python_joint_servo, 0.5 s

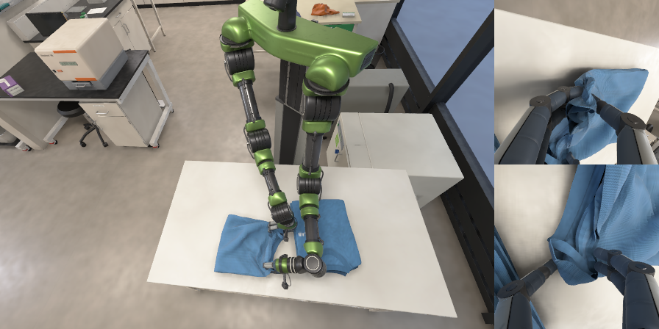R joints -62 44 37 20 -75 105, 382 325 841, 23 -24 -94, 64 -69 34, 51, tips 0 -35 145, 12 34 146, -12 34 146. L joints 43 15 79 67 -93 92, 536 428 867, 29 -34 -90, 59 -67 45, 3, tips 0 20 144, 12 1 144, -12 0 145. Torso joints 664. Base. Camera 667 536 1960, -33 -46 -83, -73 67 -8
right.servo_j([-1.081, 0.775, 0.647, 0.344, -1.310, 1.827])
right.gripper.move(0.051)
right.move_thumb(0.000, -0.035, 0.145)
right.move_index(0.012, 0.034, 0.146)
right.move_middle(-0.012, 0.034, 0.146)
left.servo_j([0.757, 0.260, 1.374, 1.163, -1.629, 1.610])
left.gripper.move(0.003)
left.move_thumb(0.000, 0.020, 0.144)
left.move_index(0.012, 0.001, 0.144)
left.move_middle(-0.012, 0.000, 0.145)
torso.move(0.664)
base.move(0.000, 0.000, 0.000)

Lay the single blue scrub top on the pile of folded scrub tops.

right.servo_j([-1.081, 0.782, 0.618, 0.346, -1.290, 1.820])
left.servo_j([0.758, 0.261, 1.373, 1.164, -1.630, 1.610])
left.gripper.move(0.000)
left.move_thumb(0.000, -0.008, 0.130)
left.move_index(0.012, 0.020, 0.133)
left.move_middle(-0.012, 0.020, 0.132)
